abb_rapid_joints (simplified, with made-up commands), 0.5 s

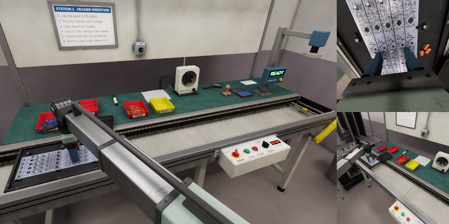R joints -69 91 197 197 0 -91 114, 364 836 0, 0 0 -100, 71 71 0, 58. Camera -52 264 566, 81 31 -50, 38 -92 4
MoveAbsJ [-69.4,90.7,196.8,196.8,0.1,-90.9,114.4], v10, fine, tool0;
g_MoveTo 57.6;

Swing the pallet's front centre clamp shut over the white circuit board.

MoveAbsJ [-69.6,91.7,196.1,196.1,0.1,-92.0,111.1], v40, fine, tool0;
g_MoveTo 38.9;
